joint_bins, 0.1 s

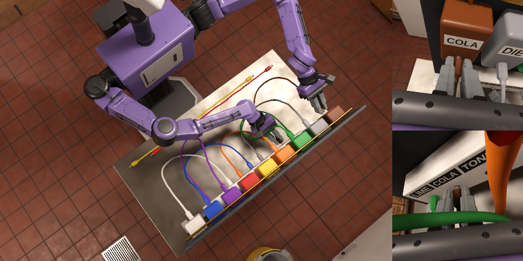R joints 91 -12 74 64 18 65 101, 636 195 110, 83 24 -50, -3 -88 -47, 15. L joints 137 66 51 103 61 53 28, 646 344 276, 81 -4 -58, -5 -100 0, 15. Torso joints 735. Base. Camera 593 -211 1345, -17 13 -98, 64 77 -1

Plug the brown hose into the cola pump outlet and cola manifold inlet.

127 127 128 124 129 125 127 1 126 126 129 125 129 125 128 1 128 128 128 128
